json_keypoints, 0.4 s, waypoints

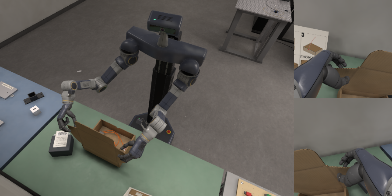R 669 -248 246, 26 72 -65, 94 -34 0, 24, tips 15 29 124, 24 67 125, 6 67 124, -10 40 65, -21 39 59. L 668 68 246, 26 -72 -64, -94 -35 0, 27, tips 15 -26 124, 24 -68 125, 6 -68 125, -10 -40 66, -22 -39 59. Base. Camera 1011 306 1174, -61 -23 -76, -43 90 7
{"right": {"points": [638.2, -334.4, 323.0, 648.6, -240.6, 245.7, 689.7, -255.5, 245.5], "thumb": [15.1, 28.5, 123.6], "index": [23.7, 67.0, 124.9], "middle": [6.3, 67.4, 124.4], "ring": [-9.8, 40.2, 65.0], "little": [-21.4, 38.9, 58.6]}, "left": {"points": [635.8, 153.7, 322.8, 645.3, 59.3, 245.6, 689.8, 75.8, 245.5], "thumb": [14.9, -25.6, 124.2], "index": [23.6, -68.3, 125.4], "middle": [6.2, -67.9, 124.9], "ring": [-9.8, -40.2, 66.2], "little": [-21.5, -39.3, 59.3]}, "base": [0.0, 0.0, 0.000]}

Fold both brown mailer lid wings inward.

{"right": {"points": [638.2, -333.2, 322.5, 646.6, -238.6, 245.3, 691.7, -254.9, 245.1], "thumb": [15.2, 24.8, 124.3], "index": [23.7, 68.2, 125.8], "middle": [6.3, 68.6, 125.5], "ring": [-9.8, 40.2, 66.2], "little": [-21.2, 38.9, 58.8]}, "left": {"points": [635.8, 152.6, 322.7, 645.4, 58.2, 245.4, 689.9, 74.8, 245.4], "thumb": [15.1, -25.6, 124.4], "index": [23.3, -68.1, 125.1], "middle": [6.2, -68.0, 125.0], "ring": [-9.8, -40.2, 66.5], "little": [-20.5, -39.4, 59.3]}}
